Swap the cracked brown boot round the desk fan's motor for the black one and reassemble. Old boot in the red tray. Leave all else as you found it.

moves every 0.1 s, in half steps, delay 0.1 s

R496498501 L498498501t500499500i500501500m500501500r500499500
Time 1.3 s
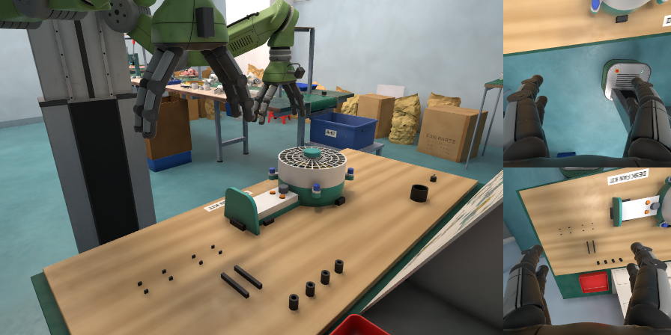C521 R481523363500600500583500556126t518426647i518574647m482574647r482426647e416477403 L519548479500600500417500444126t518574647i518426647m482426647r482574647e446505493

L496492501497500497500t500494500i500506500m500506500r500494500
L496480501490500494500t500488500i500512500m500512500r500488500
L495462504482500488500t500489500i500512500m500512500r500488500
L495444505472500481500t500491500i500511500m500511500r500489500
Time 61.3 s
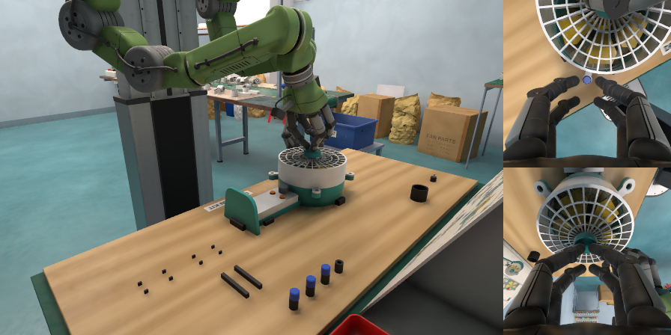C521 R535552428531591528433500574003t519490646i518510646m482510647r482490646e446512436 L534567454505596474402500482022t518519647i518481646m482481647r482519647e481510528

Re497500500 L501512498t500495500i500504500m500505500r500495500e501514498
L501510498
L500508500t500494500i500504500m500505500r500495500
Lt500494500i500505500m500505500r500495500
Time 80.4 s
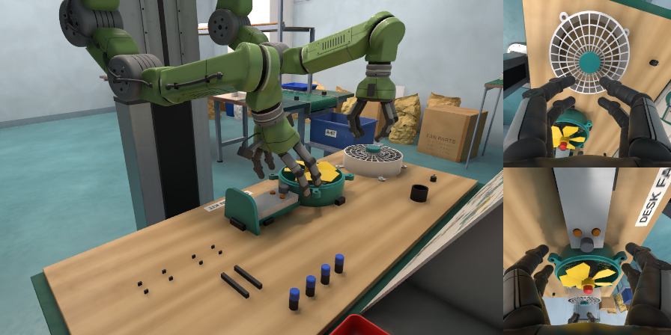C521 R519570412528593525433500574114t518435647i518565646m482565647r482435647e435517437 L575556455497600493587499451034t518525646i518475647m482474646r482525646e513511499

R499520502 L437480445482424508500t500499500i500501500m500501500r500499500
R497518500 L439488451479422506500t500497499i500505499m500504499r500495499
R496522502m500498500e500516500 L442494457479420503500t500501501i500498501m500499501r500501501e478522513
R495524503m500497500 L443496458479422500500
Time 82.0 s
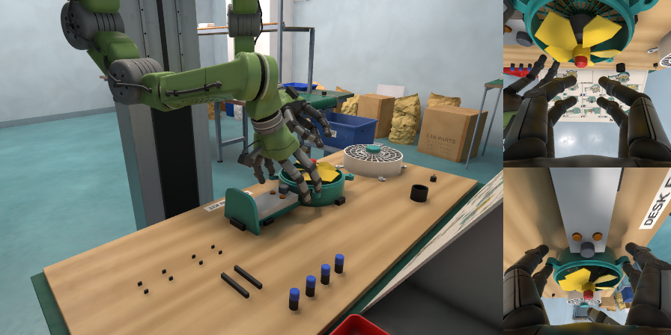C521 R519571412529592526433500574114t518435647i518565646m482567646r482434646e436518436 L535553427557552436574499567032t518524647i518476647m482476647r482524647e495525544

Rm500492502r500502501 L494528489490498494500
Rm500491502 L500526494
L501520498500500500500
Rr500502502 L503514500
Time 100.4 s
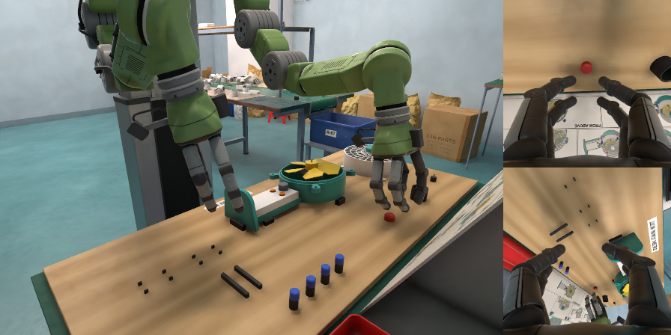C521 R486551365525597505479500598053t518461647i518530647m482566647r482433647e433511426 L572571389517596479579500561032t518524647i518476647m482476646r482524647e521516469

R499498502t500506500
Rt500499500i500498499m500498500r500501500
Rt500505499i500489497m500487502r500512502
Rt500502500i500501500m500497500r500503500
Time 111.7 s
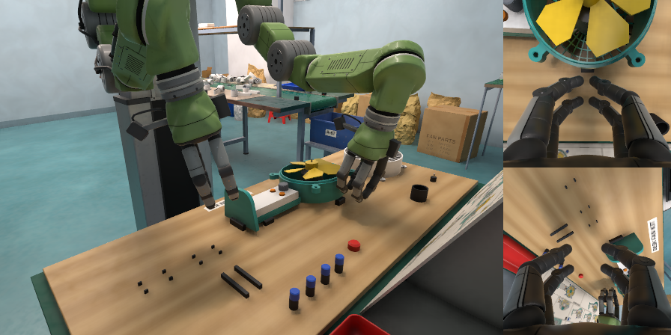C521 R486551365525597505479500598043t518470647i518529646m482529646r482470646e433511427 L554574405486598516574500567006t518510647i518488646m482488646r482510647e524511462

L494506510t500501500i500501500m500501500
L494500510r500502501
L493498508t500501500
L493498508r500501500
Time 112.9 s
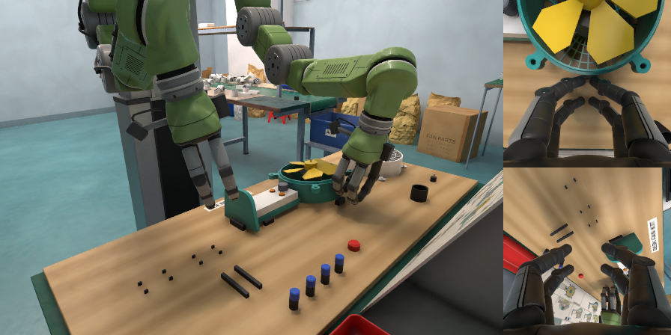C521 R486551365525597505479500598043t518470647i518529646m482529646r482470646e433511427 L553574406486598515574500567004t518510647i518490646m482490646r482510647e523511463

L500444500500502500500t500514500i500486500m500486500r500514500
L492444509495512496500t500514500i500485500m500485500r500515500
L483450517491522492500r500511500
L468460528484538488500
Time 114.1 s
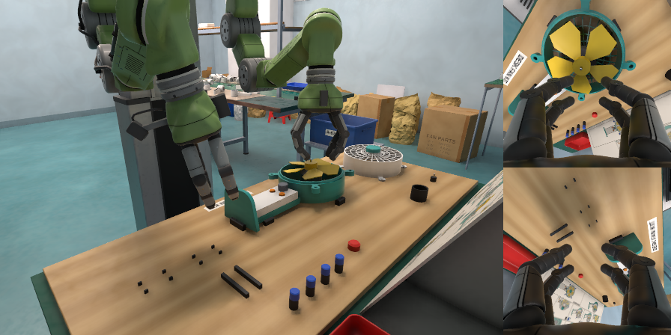C521 R486551365525597505479500598043t518470647i518529646m482529646r482470646e433511426 L535557421499598482600499493039t518528647i518472646m482472646r482528647e503522497

L493502508496508502500
L496500507499504502500
hold
L497498503500502500500
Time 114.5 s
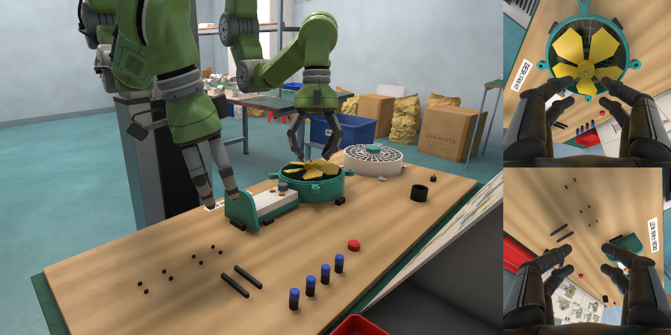C521 R486551365525597505479500598043t518470647i518529646m482529646r482470646e433511426 L534557422498598480599500487039t518528647i518472646m482472646r482528647e502522499

hold
hold
L499500502
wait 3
L507498495503490500500t500495500i500504500m500504500r500495500
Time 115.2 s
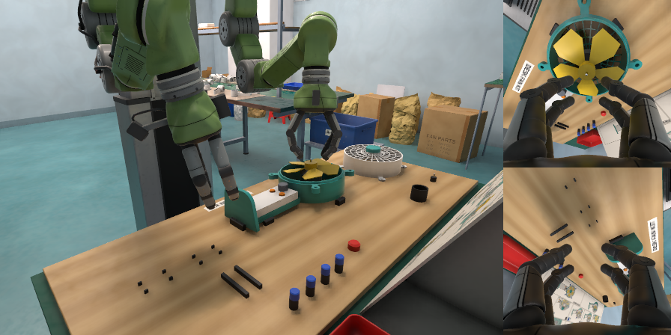C521 R486551365525597505479500598043t518470647i518529646m482529646r482470646e433511426 L533557422497598480599500486039t518528647i518472646m482472646r482528647e502522499

L516498485510478501500
L531498471518460500500t500495500i500504500m500504500r500495500
L543500458526446501500t500495500i500504500m500504500r500495500
L549504453530438505500t500495500i500504500m500504500r500495500
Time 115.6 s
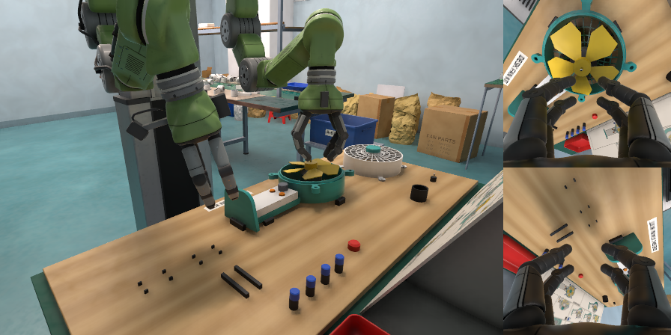C521 R486551365525597505479500598043t518470647i518529646m482529646r482470646e433511426 L539557418500599490600501509030t518522647i518476646m482476646r482523647e508519487

L552508453530434508500t500495500i500504500m500504500r500495500
L552514456526438510500t500495500i500504500m500504500r500495500
L547522462522444511500t500495500i500504500m500504500r500495500
L534532474513460509500t500495500i500504500m500504500r500495500
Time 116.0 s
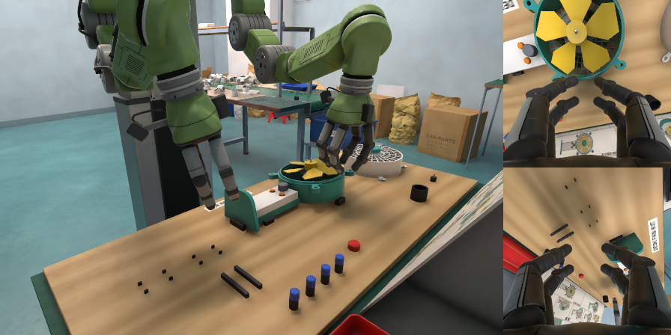C521 R486552365525597505479500598043t518470647i518529646m482529646r482470646e433511427 L550560408492599511584500554019t518516647i518481646m482481646r482517647e521510466

L520542486506476505500t500495500i500504500m500504500r500495500
L507550498502488504500i500504500m500504500r500495500
L497552503i500504500m500504500
L495544506i500504500m500504500
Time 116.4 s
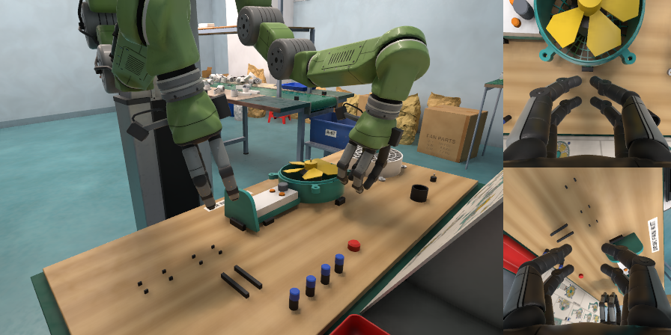C521 R486551365525597505479500598043t518470647i518529646m482529646r482470646e433511427 L554570405485598516574500568009t518510647i518485646m482485646r482511647e525510462

L492530509497502497500i500504500m500504500
L491516511t500497499i500503499m500503499r500495498
L491506513t500501500i500502500m500502500r500499500
L492500512t500501500r500501500
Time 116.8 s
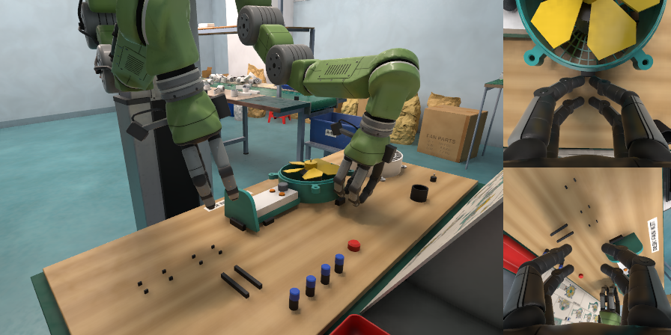C521 R486551365525597505479500598043t518470647i518529646m482529646r482470646e433511427 L552576406486598515574500567003t518509646i518489646m482489646r482508646e523513464

L492500509
L495498506
L496498507
L496498507
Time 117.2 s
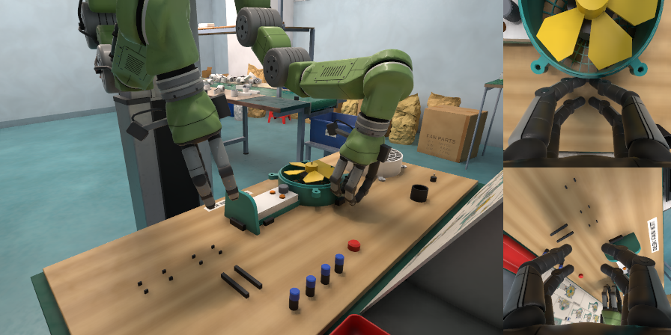C521 R486551365525597505479500598043t518470647i518529646m482529646r482470646e433511427 L551576407486598515574500567004t518510646i518490646m482490646r482510646e522514466

hold
L497500503
L500500500
L503498497
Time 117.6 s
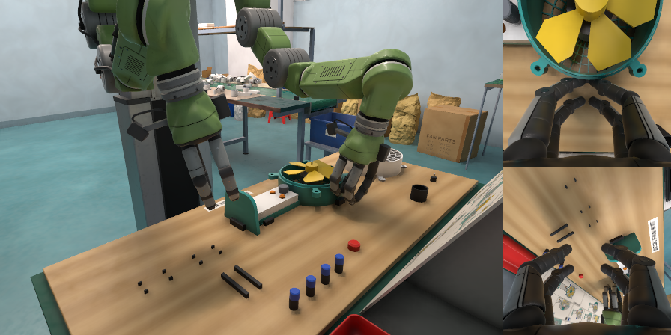C521 R486551365525597505479500598043t518470647i518529646m482529646r482470646e433511427 L551576407486598515574500567004t518510646i518490646m482490646r482510646e522514466

L507498495
L508498494
L505498494
L501500498
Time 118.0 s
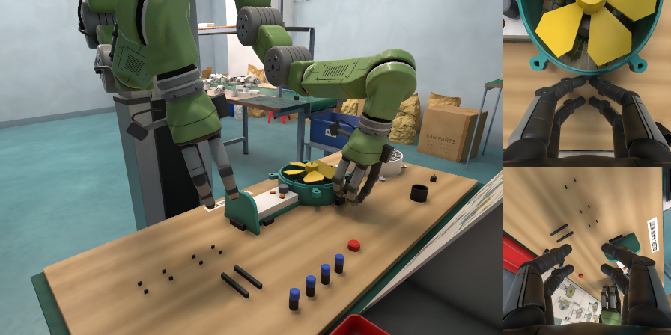C521 R486551365525597505479500598043t518470647i518529646m482529646r482470646e433511427 L553576406486598515574500567004t518510646i518490646m482490646r482510646e523513464

hold
hold
hold
L502498501
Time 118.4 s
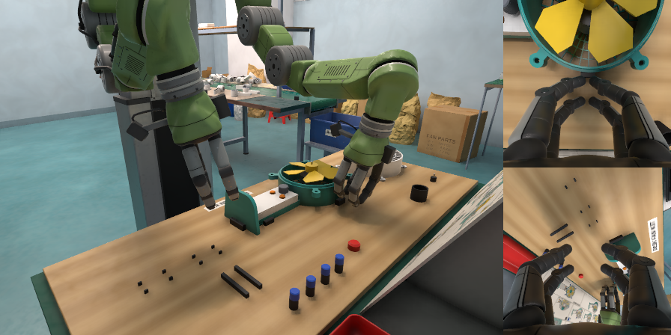C521 R486551365525597505479500598043t518470647i518529646m482529646r482470646e433511427 L553576406486598515574500567004t518510646i518490646m482490646r482510646e523513464

hold
hold
L499498502
L499496502t500503500i500497500m500497500r500503500
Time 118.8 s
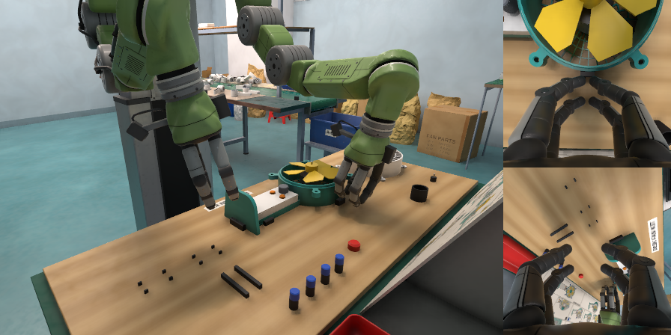C521 R486551365525597505479500598043t518470647i518529646m482529646r482470646e433511427 L553576406486598515574500567004t518510646i518490646m482490646r482510646e523513463

L499488502t500509500i500491500m500491500r500509500
L499476502t500514500i500486500m500486500r500514500
L500458500t500514500i500485500m500485500r500515500
L500444500
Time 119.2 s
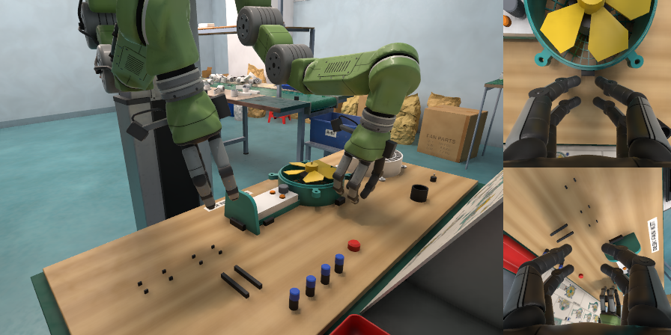C521 R486551365525597505479500598043t518470647i518529646m482529646r482470646e433511427 L553571405486598515574500567030t518524647i518478646m482478646r482522647e523511463

L495440506498508496500
L487446512492520493500
L472458523485536490500
L460470537478550486500
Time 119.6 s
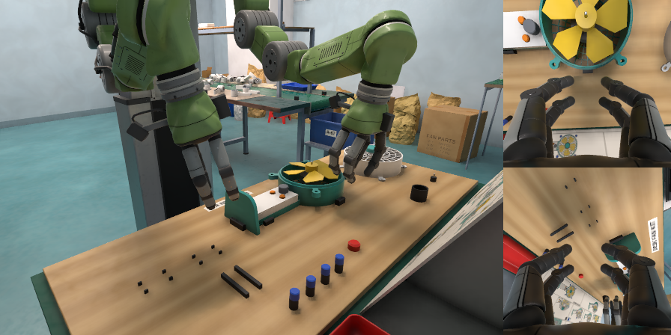C521 R486552365525597506479500598043t518470647i518529646m482529646r482470646e433511427 L550560407493599509584500555039t518528646i518472646m482472646r482528647e519512469

L452480546474560488500
L449488549473564492500
L451498547476560494500e456530589
L455502545479554497500e464522580
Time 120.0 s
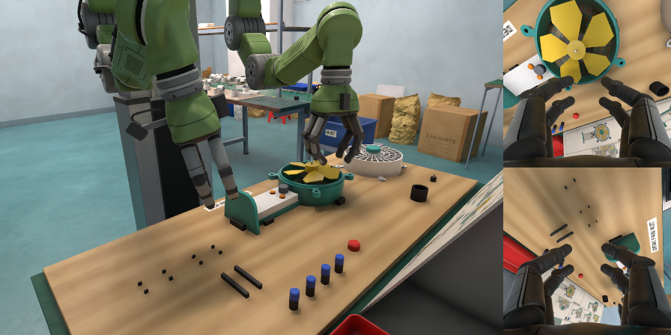C521 R486551365525597506479500598043t518470647i518529646m482529646r482470646e433510426 L540557416501599489599500512039t518528646i518472646m482472646r482528646e507520489

L468502533484540500500e475514558
L480504523490526502500
L488502514496516502500
L492500509497508500500
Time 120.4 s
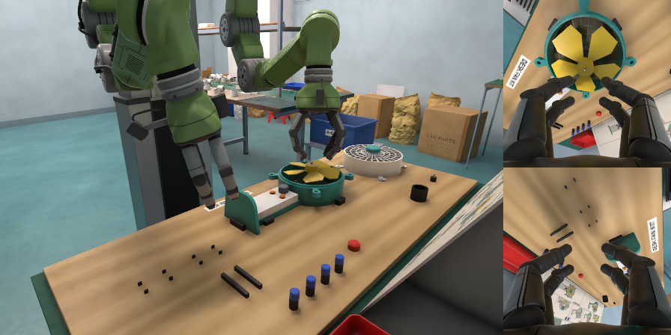C521 R486551365525597505479500598043t518470647i518529646m482529646r482470646e433510426 L534557421498598481599500489039t518528646i518472646m482472646r482528646e503522498

L495498506497504500500
hold
L496500505500502500500
L497500503
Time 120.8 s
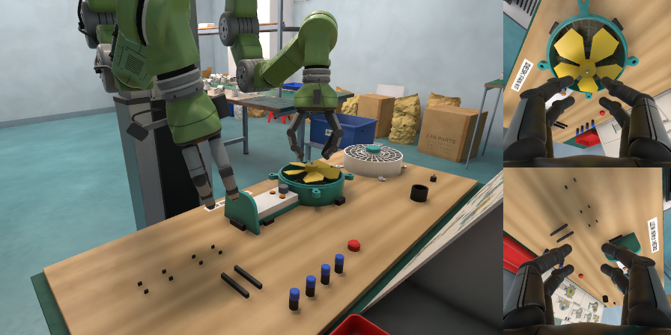C521 R486551365525597505479500598043t518470647i518529646m482529646r482470646e433510426 L534557422498598480599500487039t518528646i518472646m482472646r482528646e502522499

hold
hold
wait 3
L500504503499494502500
L502510504499484502500
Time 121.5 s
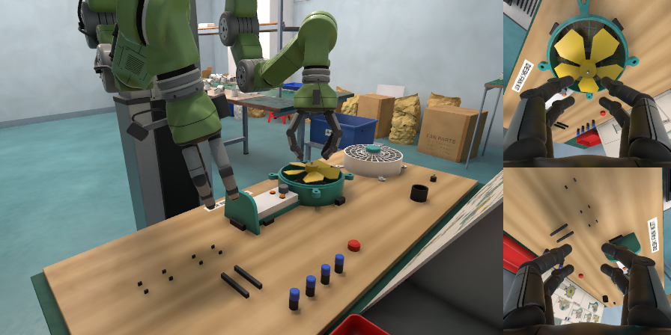C521 R486551365525597505479500598043t518470647i518529646m482529646r482470646e433510426 L534557422498598480599500487039t518528646i518472646m482472646r482528646e502523499

L505518504500472500500
L506522502500466500500
L503524503498470499500
L503520503498476499500t500498500i500502500m500502500r500497500
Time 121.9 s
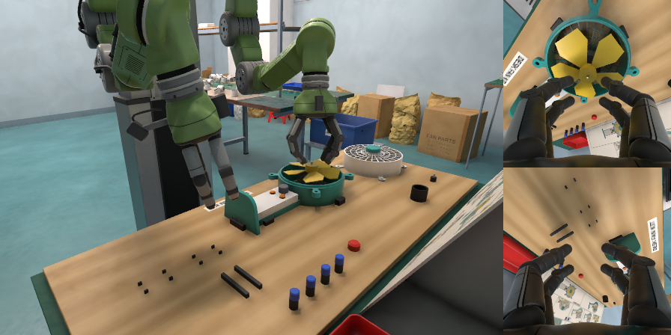C521 R486551365525597505479500598043t518470647i518529646m482529646r482470646e433510426 L535562422501598480600501508039t518528646i518472646m482472646r482528646e501525501

L500514503500486500500t500495500i500504500m500504500r500495500
L499508502i500504500m500504500
Lt500495500i500504500m500504500r500495500
Li500504500m500504500r500496500
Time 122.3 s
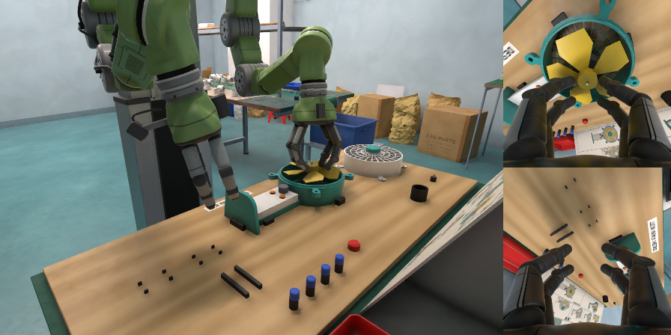C521 R486551365525597505479500598043t518470647i518529646m482529646r482470646e433510426 L535565422503598480599500517031t518523646i518476646m482476646r482524646e501526502

Li500502500m500502500
Lt500494498i500508498m500508498r500492498
Lt500491497i500513496m500512496r500487496
Lt500490496i500514495m500513495r500487495
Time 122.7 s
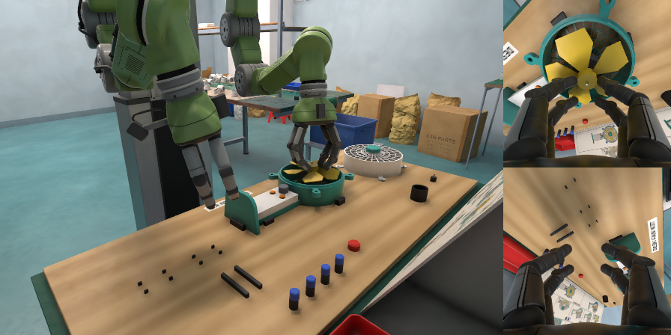C521 R486551365525597505479500598043t518470647i518529646m482529646r482470646e433510426 L535565422503598480599500517025t518520646i518479646m482482645r482517646e501526502

L499494502t500489497i500514496m500510497r500491497
L500486503t500491497i500512496m500503499r500497499
L500472503t500492498i500510497m500498501r500502501
L499462502t500495499i500508498m500495503r500505502
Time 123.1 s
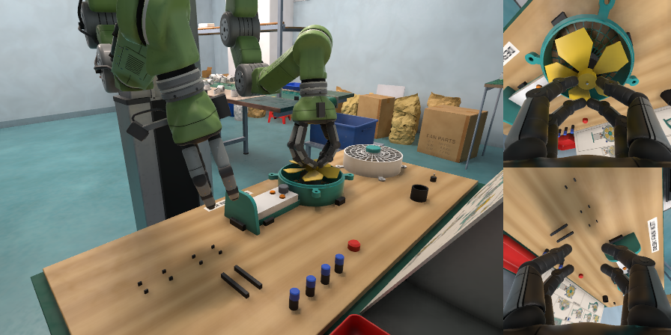C521 R486551365525597505479500598043t518470647i518529646m482529646r482470646e433510426 L535563423503598480599500517024t518519646i518480646m482492642r482507642e501525501

L499468502t500496499i500506499m500493503r500507503
L499478502t500497499i500504499m500494502r500506502
L499488502i500503499m500495501r500505501
L500492500t500498499i500503499m500496501r500504501
